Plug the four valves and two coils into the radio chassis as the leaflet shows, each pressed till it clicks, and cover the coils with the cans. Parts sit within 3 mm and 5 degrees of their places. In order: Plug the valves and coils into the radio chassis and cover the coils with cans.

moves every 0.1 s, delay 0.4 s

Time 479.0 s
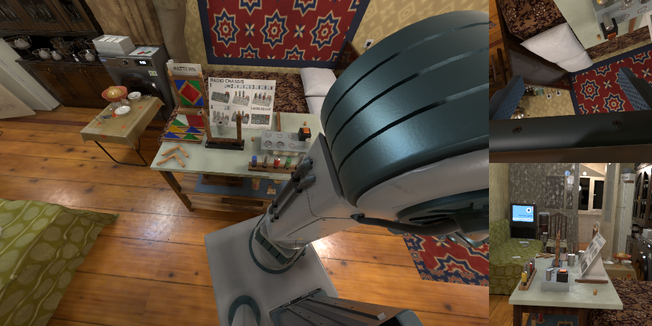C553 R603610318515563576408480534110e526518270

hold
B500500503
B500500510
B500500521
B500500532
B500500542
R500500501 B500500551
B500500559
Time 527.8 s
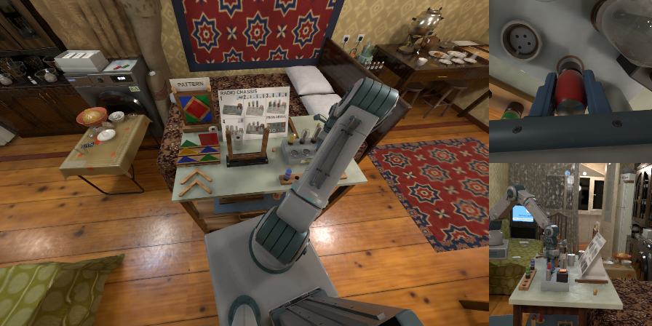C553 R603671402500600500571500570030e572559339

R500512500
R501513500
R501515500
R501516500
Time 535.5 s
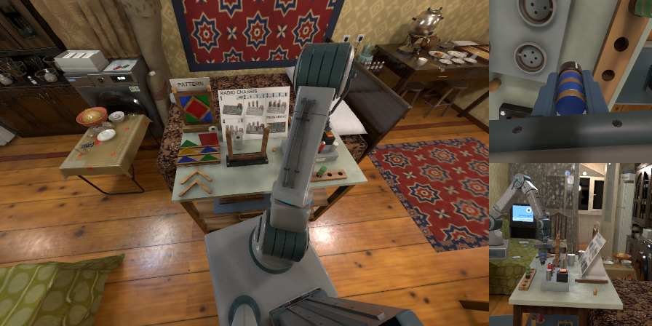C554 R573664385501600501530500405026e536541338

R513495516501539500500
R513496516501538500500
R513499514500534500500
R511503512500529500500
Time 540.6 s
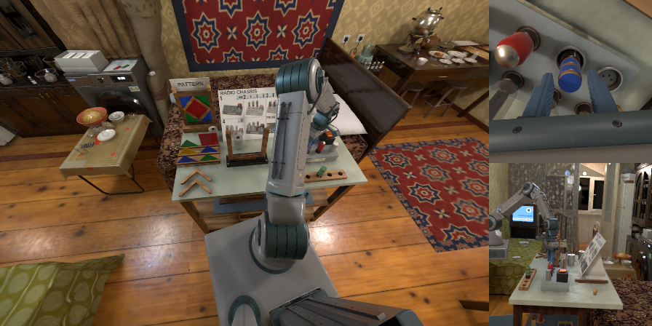C553 R586661398501600501421501439039e532552349

R516512466499529500500
R513510471500524500500
R510508478500519500500
R507506485500513500500
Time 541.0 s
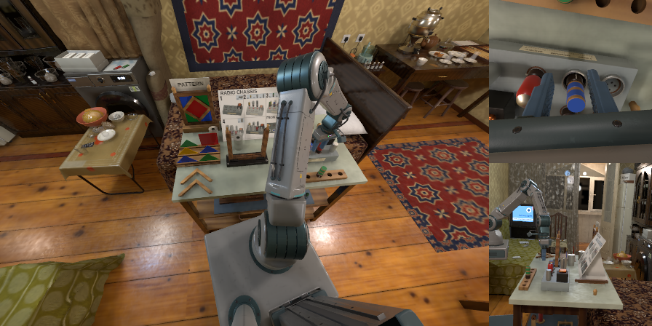C553 R592658386500600500404500472043e532548346

R505503491500507500500
R502501496500503500500
hold
hold
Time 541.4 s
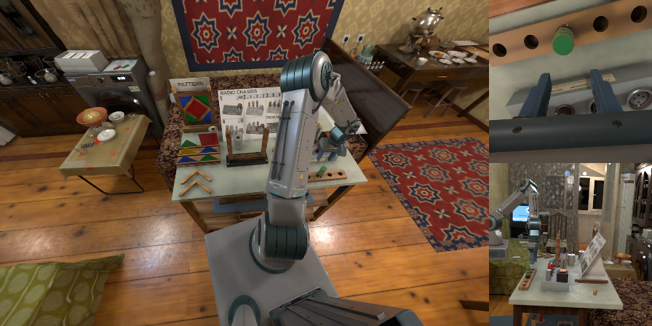C553 R598663373500600500401500510045e535549347

hold
R500506499
R499514497
R499522494
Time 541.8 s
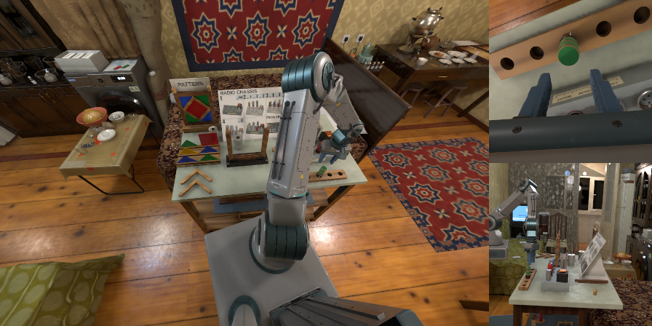C553 R599663371500600500401500515045e535549346

R499527492
R499529491
R498529492
R499524493
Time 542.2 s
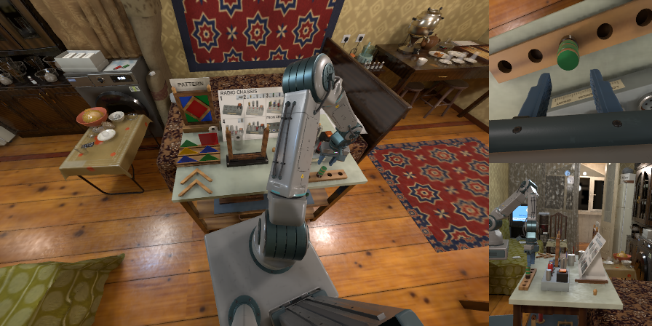C553 R598667370500600500401500514045e536550347

R499518495
R500509497
hold
hold
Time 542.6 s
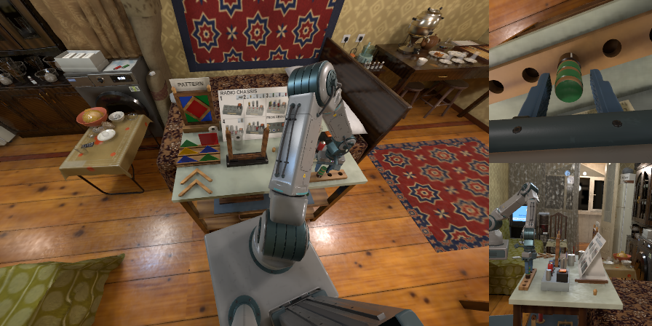C553 R598679367500600500401500514045e540554350

R500500500500499500460
R500500500499499500460
R500500500500500500472
hold
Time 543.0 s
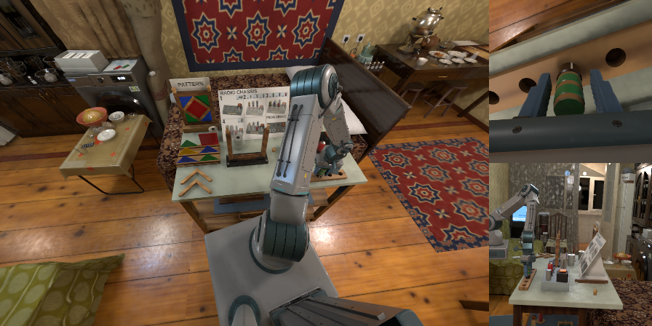C553 R598682366500600500401500514045e543556351

R500500500500500500500
hold
hold
R500491500
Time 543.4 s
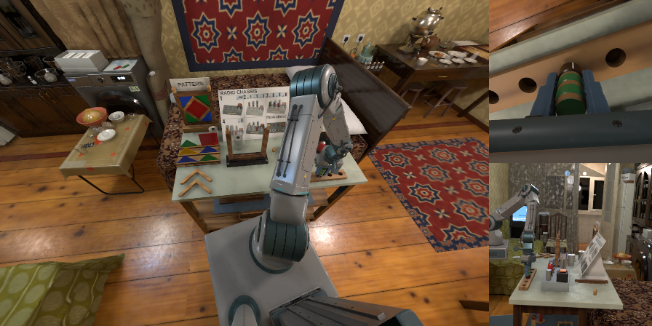C553 R598682366500600500401500514028e543556351

R500481500500499500500
R498473502500493500500
R495473504500485500500
R492480508500474500500
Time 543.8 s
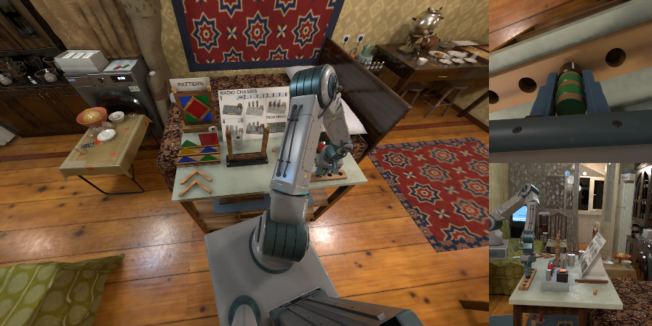C553 R598682366500600500401500514028e542557351

R490490510500466500500
R489495511500462500500
R489496511500462500500
R489495511500462500500
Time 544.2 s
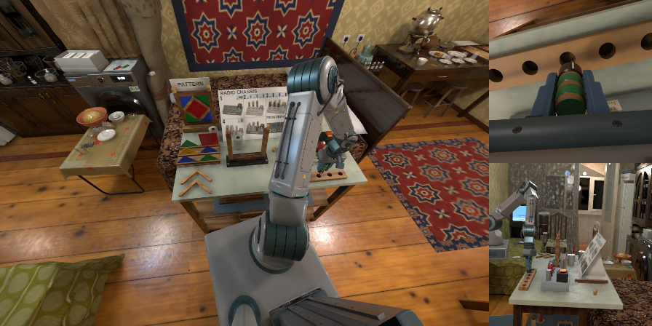C553 R596671368500600500400500493028e538549346

R490495512500462499500
R490496512500462500500
R489496511500462500500
R489496511500462500500
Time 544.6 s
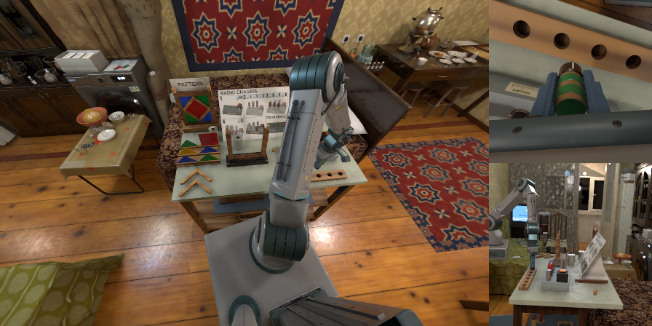C553 R592670372500600500415500448028e539547344

R489495511500462500500
R489496512500462500500
R489495512500462500500
R489496511500462500500
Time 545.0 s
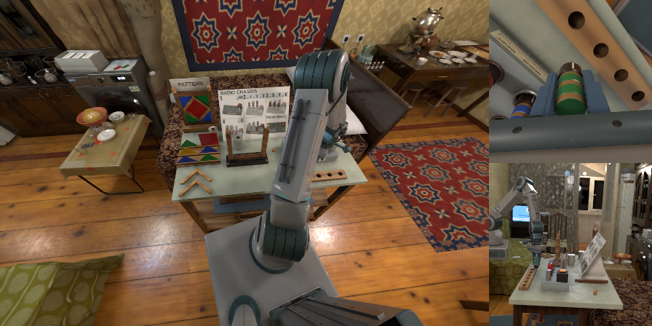C554 R588668377500600500455500411028e540544341

R489496511500461500500
R489496512500461500500
R489495512500462500500
R488495511500462500500
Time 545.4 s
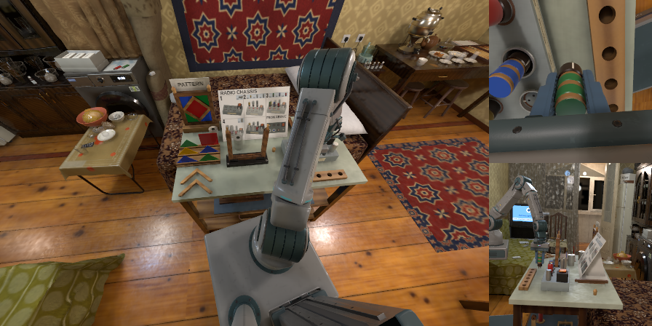C553 R583666381500600500508500400028e541543339

R489495511500462500500
R489496511500462500500
R489496511500462500500
R489496511501462500500
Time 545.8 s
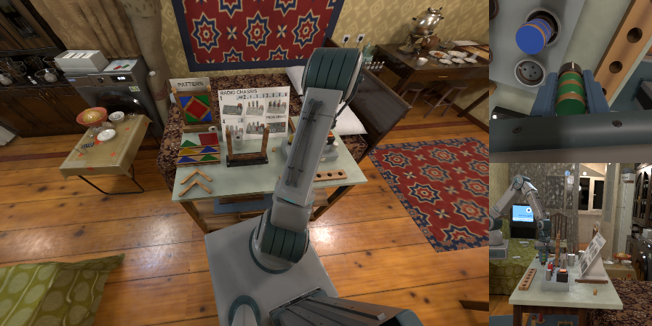C553 R579664386500600500559500420028e543542337

R489495512501462500500
R490495512500462500500
R489496511500462500500
R490500510500465500500
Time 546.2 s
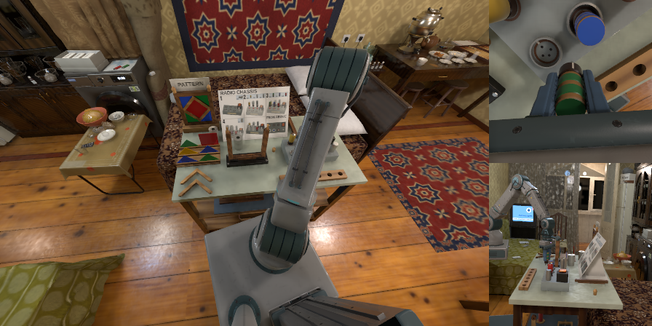C554 R574663391500600500593500463028e545541336

R492504508500471500500e509504502
R495511505500482500500e509507505
R497516502500492500500
R499512501
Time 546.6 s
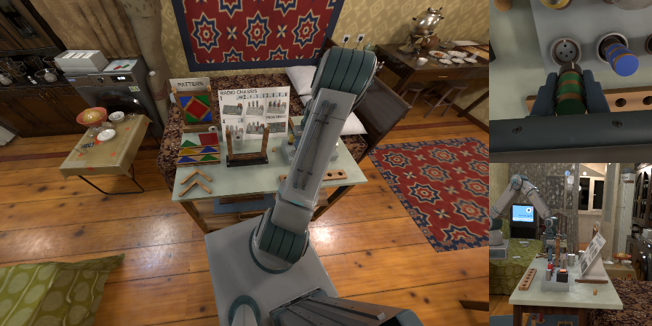C553 R569661396499600500598500522028e548542335

hold
R500500500
R500500499500500500500
R500501500
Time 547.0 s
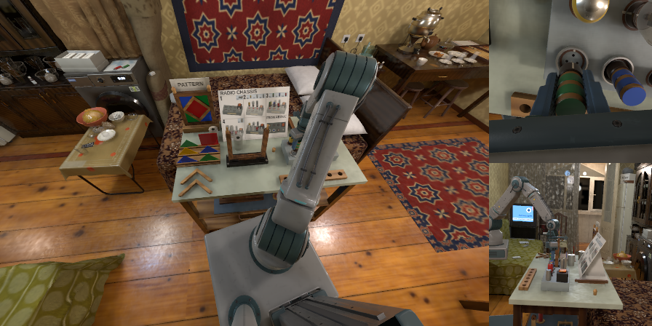C553 R568666397499600500592501538028e550544337

R501504500
R501507500500499500500
R501509500
R501509501
R501508500
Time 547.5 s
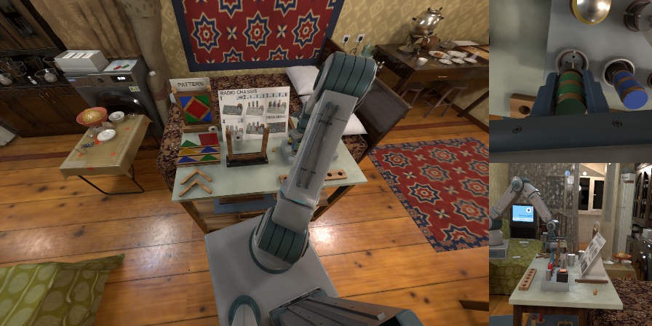C553 R568666398499600500592501538028e551545338

R500507500
R500505500
R500505499
hold
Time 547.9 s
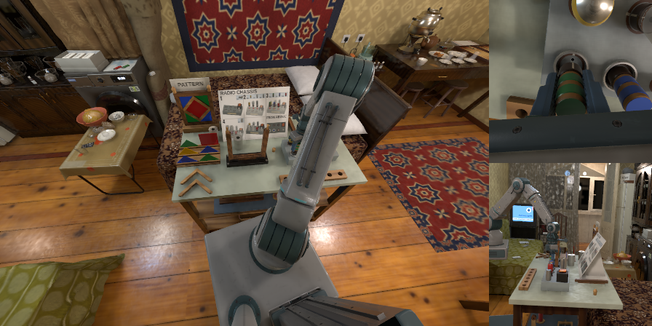C553 R568670398499600500592501539028e551547340

hold
hold
R500506499
R500510499
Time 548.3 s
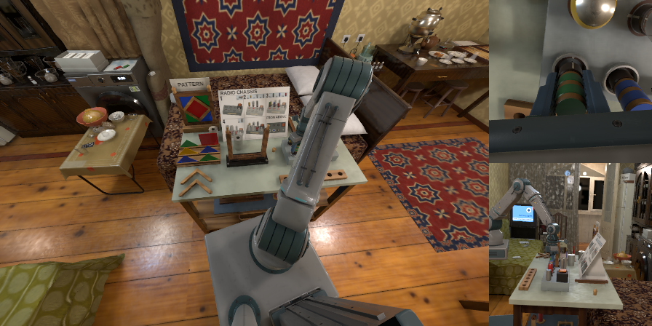C553 R568672398499600500592500539028e552548341

R500512499
R500512499
R500515499
R500516499
hold
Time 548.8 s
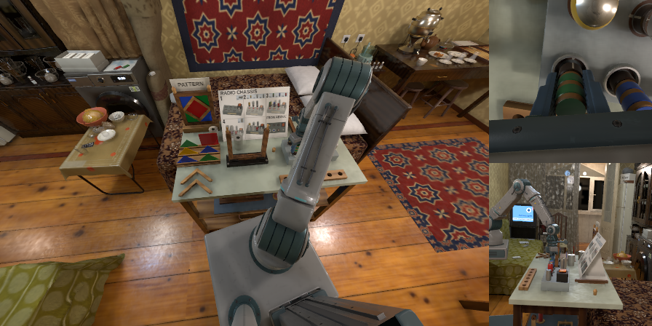C553 R568673398499600500592500539028e552548341

hold
R500509499
R500505499
R500502499
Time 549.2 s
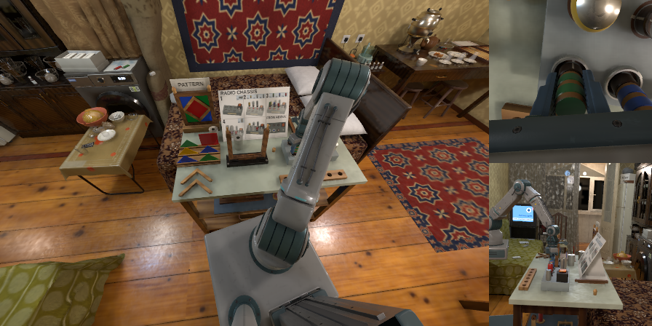C553 R568674398500600501592500539028e553549343

R500499499
hold
hold
R500499499499500500511
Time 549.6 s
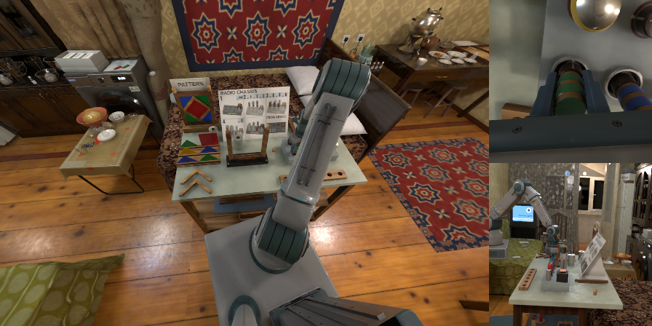C553 R568674398500600501592500539028e552549342

hold
R500497499
R500491500500500500500
R500480500
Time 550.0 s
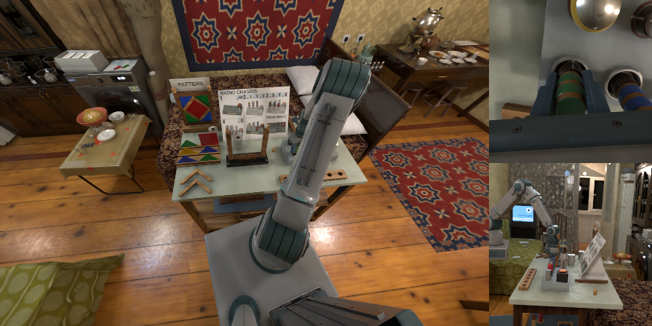C553 R568674398499600500592500539039e552549342

R500465500
R500453500
R500444500
R500439500
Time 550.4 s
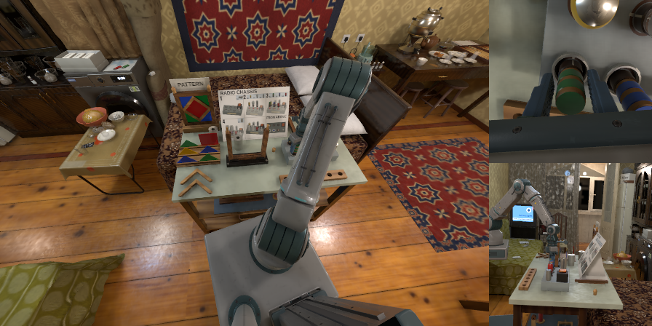C554 R568670398500600500592501539039e551547340

R500437500
R499438499
R498438500
R495439501501499501500
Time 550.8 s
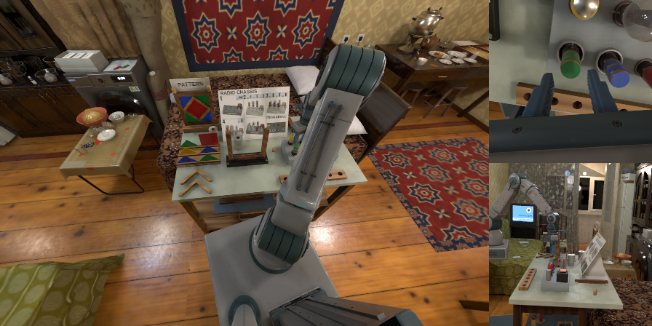C553 R568648398500600500592500539039e547537330

R485442504502499501500
R472448507504498502500
R457461512506497503500
R447473514507496504538
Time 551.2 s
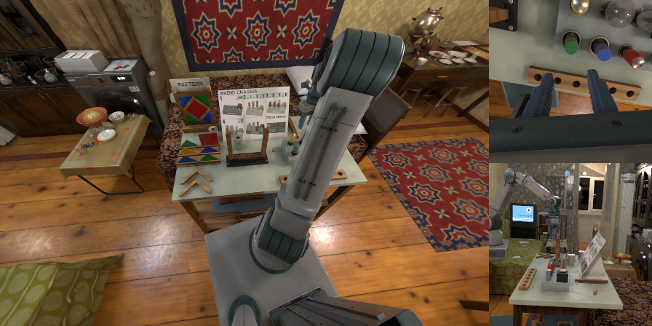C553 R568625398500600500592500539039e544532322

R441484516508496504500
R439491516509496504500
R439502516509496505500
R442514515509496505500
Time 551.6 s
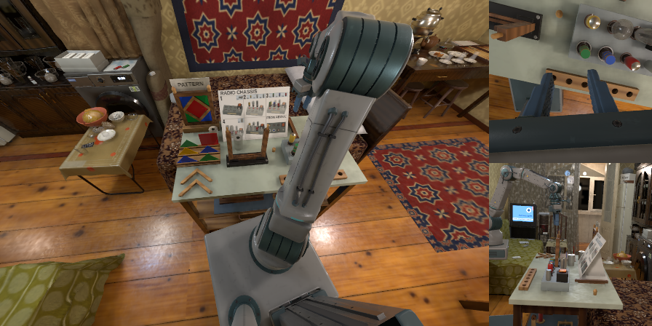C553 R552605402496600508590500543044e536526313

R448528514508496504500
R454539512507497504500
R463549510505498503500
R470554509504498503500
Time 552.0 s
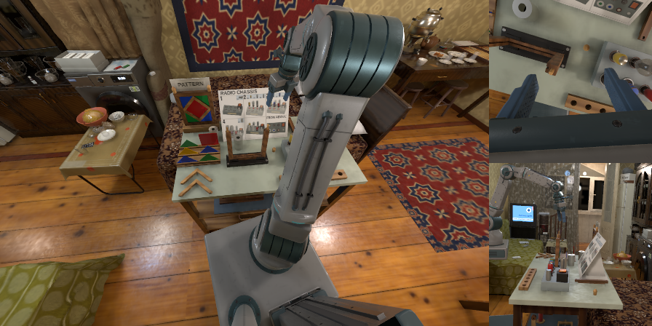C553 R527606408489597520588500548077e531525312

R473557508504498503500
R474557507504498502500
R474557507504498502500
R475556507504498502500
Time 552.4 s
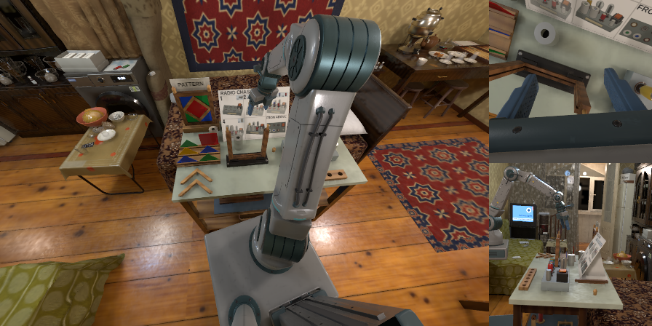C553 R512621412484595526586500551077e529526316

R477554506504499502500
R479549505504499502500
R483537504503499502500
R489525503502499501500
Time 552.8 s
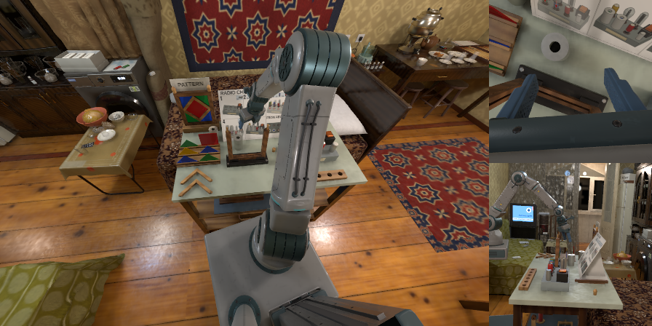C553 R501644415480593531585500553077e528533329

R495512502
hold
hold
hold
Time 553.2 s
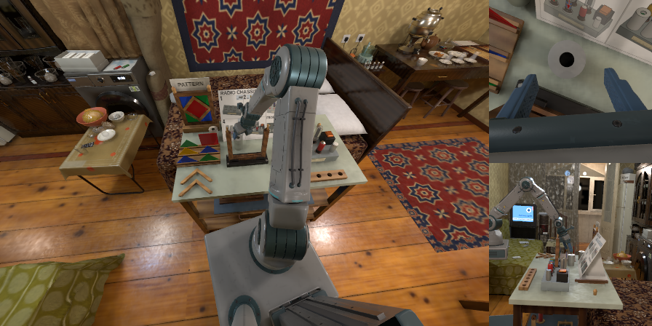C554 R493662417477591535584500555077e526542341

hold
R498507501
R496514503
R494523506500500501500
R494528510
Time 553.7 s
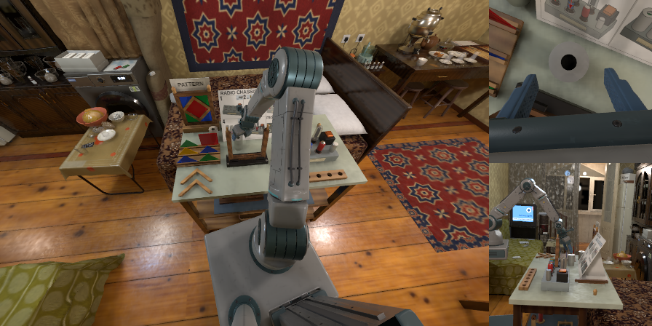C553 R492664417477591535584500555077e526544343

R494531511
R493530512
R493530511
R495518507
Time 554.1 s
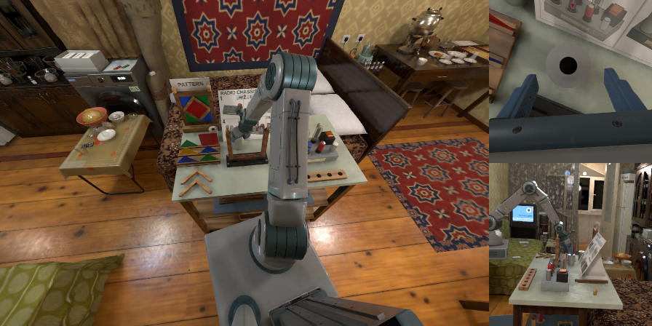C553 R490671419476591535584501555077e525548347

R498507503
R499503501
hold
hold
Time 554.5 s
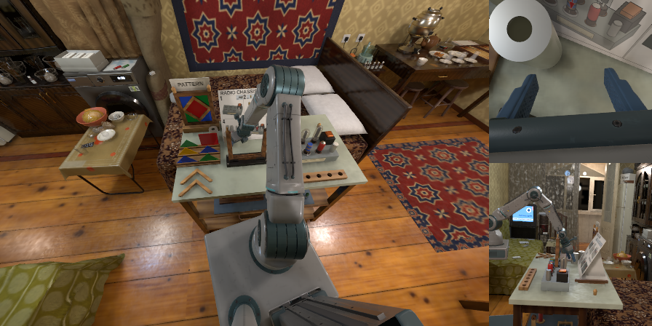C553 R487683424476591535583501555077e523559355

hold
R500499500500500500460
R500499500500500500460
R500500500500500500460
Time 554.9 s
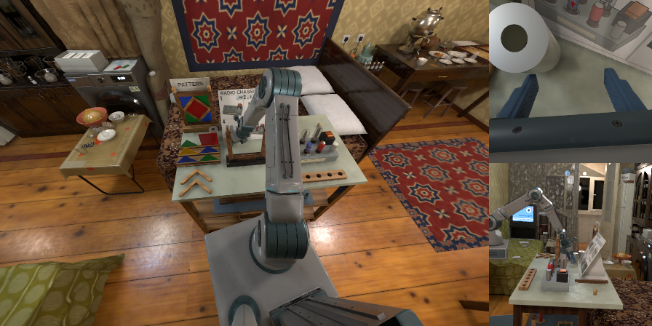C553 R487684424476591535584501555077e522559356

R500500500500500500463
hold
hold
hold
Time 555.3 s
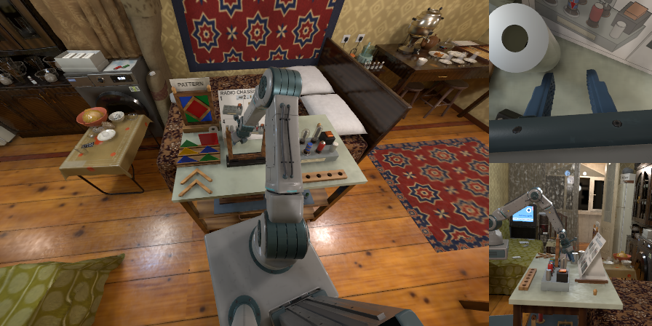C553 R487684424476591535584501555022e522559356

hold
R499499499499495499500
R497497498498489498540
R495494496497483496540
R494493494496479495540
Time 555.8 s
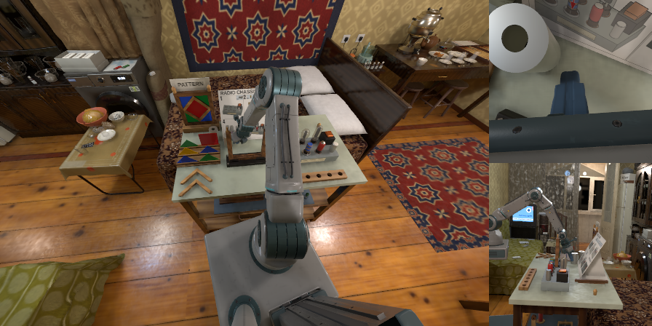C553 R487684424476591535584501555000e522559356

R494493495496480496540
R497496496497485497532
R499498498498492498500
hold
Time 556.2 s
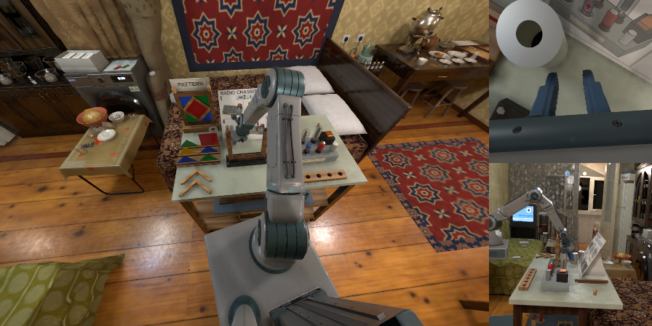C553 R485682423474593528573499569040e524559356

R499500500
hold
R499500501
R493500503500499500500
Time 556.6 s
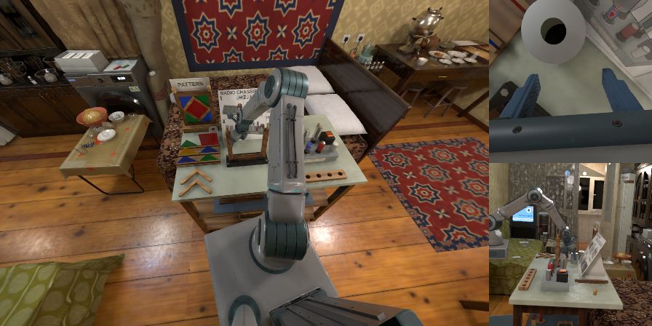C553 R484680422474595520559500581072e526560356

R487500506500498500500
R480499508500496501500
R477499511500496501500
R478499510500496500500
R483500508500497500500
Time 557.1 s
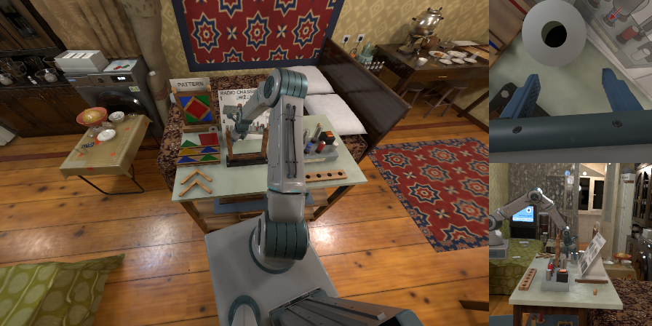C553 R483680422474595519559500581072e525561357

R491499504500498500500
hold
R500500500
R500500500500500500460
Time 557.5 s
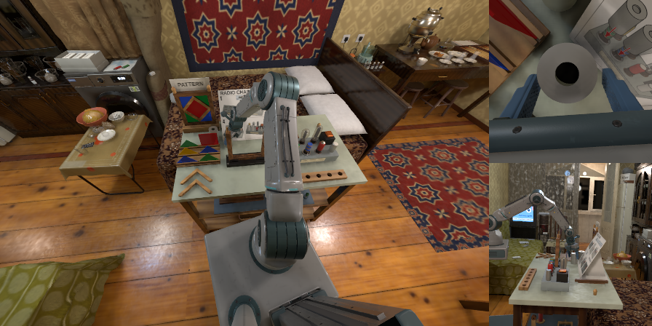C554 R475680426472594518554500584072e521564359

R500500500500500500460
R500500500500500500460
R500500500500500500490
R501500500500500500490
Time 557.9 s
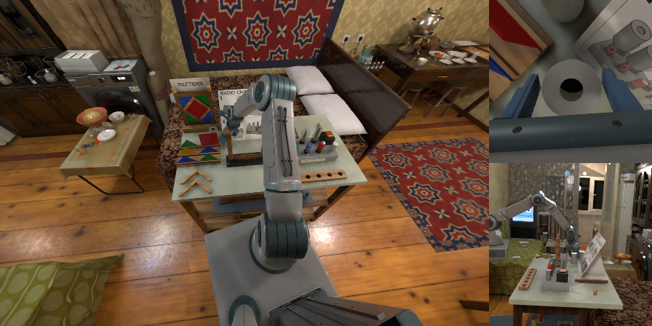C553 R472680427472594517553500585071e520565360

R501500500500500500490
hold
hold
hold
hold
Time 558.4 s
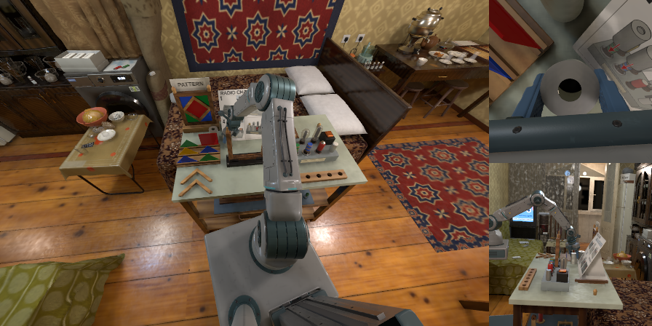C553 R472680427472594517552500585054e520565360

R500491500
R500481500
R503467501500501500500
R507458502500503500500
R514454504500505500500
R522456506500508500500
R534461510500512500500
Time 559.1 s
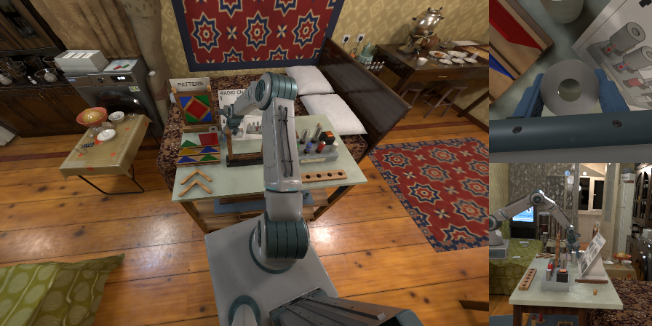C553 R473675427472594517553500585054e521561357

R543464513500516501500
R549467514500518501500
R552468514500519500500
R555471512500521499500
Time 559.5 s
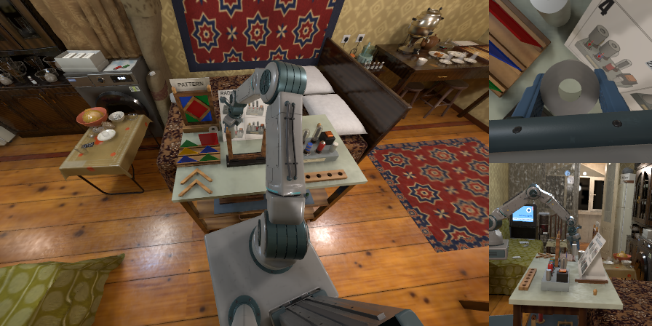C553 R480657429474594520560500580054e524551350

R556473509500522500500
R559477502500523500500
R560481494500524500500
R560487484500525500500
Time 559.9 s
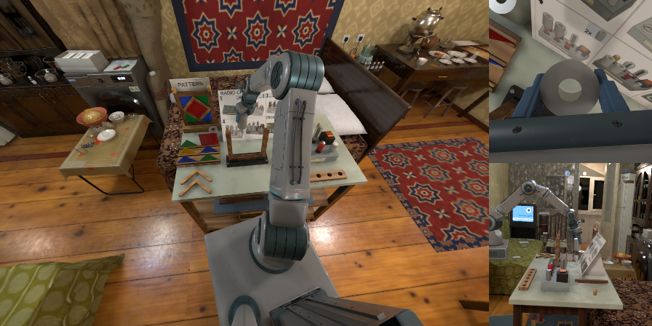C553 R500644435479594526579500562054e529545344

R558492478500525500500
R557497472499525499500
R556499469499525499500
R555499468500525500500
